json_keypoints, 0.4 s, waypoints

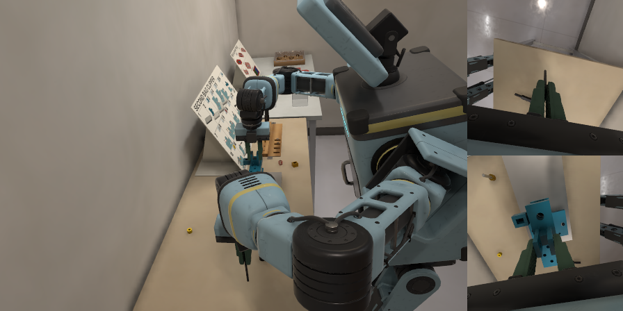R 384 -171 233, 0 1 -100, -100 0 0, 27. L 367 271 220, 0 0 -100, 100 0 0, 5. Base. Camera 243 826 851, 18 -84 -52, -98 -15 -11
{"right": {"points": [383.8, -172.0, 353.1, 407.6, -171.2, 233.2, 360.5, -171.3, 233.1]}, "left": {"points": [367.4, 270.9, 340.0, 379.2, 270.5, 220.0, 354.7, 270.6, 220.1]}, "base": [0.0, 0.0, 0.000]}

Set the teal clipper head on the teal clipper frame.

{"right": {"points": [383.8, -172.3, 356.1, 415.1, -171.3, 236.1, 352.9, -171.4, 236.0]}, "left": {"points": [367.5, 270.8, 340.2, 377.2, 270.4, 220.2, 356.9, 270.5, 220.3]}}
